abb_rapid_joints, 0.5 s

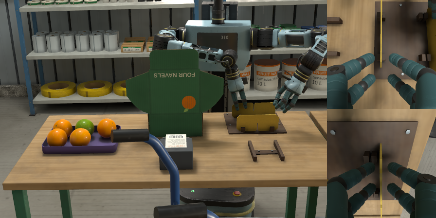R joints 98 4 -99 88 102 -67 -107, 405 123 68, -4 25 -97, -99 -14 0, 17, tips 19 -17 131, 19 17 131, -19 17 131, -19 -17 131. L joints 108 63 -111 85 -54 73 -157, 524 282 114, 6 -50 -87, -99 -13 0, 20, tips 19 18 131, 19 -18 131, -19 -17 131, -19 18 131. Torso joints 603. Base. Camera 2299 110 792, -92 -16 -36, -16 99 -3
T_ROB_R: MoveAbsJ [97.6,4.4,-99.3,88.1,102.2,-67.4,-106.8], vmax, fine, tool0;
T_ROB_R: g_MoveTo 17.2;
T_ROB_R: Set_thumb [18.6,-16.7,130.9];
T_ROB_R: Set_index [18.6,16.7,130.9];
T_ROB_R: Set_middle [-18.6,16.8,130.8];
T_ROB_R: Set_ring [-18.6,-16.6,130.9];
T_ROB_L: MoveAbsJ [107.8,63.4,-111.1,85.5,-54.2,72.6,-157.3], vmax, fine, tool0;
T_ROB_L: g_MoveTo 19.9;
T_ROB_L: Set_thumb [18.6,18.3,131.4];
T_ROB_L: Set_index [18.6,-17.9,131.2];
T_ROB_L: Set_middle [-18.6,-17.4,131.0];
T_ROB_L: Set_ring [-18.6,18.0,131.1];
Set_torso [602.5];
Set_base [0.0,0.0,0.0];

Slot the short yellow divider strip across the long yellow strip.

T_ROB_R: MoveAbsJ [97.3,4.3,-100.1,88.1,101.9,-66.6,-106.7], vmax, fine, tool0;
T_ROB_R: Set_thumb [18.6,-16.6,130.9];
T_ROB_R: Set_middle [-18.6,16.7,130.9];
T_ROB_R: Set_ring [-18.6,-16.5,130.9];
T_ROB_L: MoveAbsJ [107.6,63.4,-111.1,85.5,-54.2,72.4,-157.4], vmax, fine, tool0;
T_ROB_L: g_MoveTo 20.1;
T_ROB_L: Set_thumb [18.6,18.2,131.4];
T_ROB_L: Set_index [18.6,-18.3,131.1];
T_ROB_L: Set_middle [-18.6,-17.8,131.1];
T_ROB_L: Set_ring [-18.6,18.5,131.2];
Set_torso [604.3];
Set_base [0.0,-0.1,0.0];
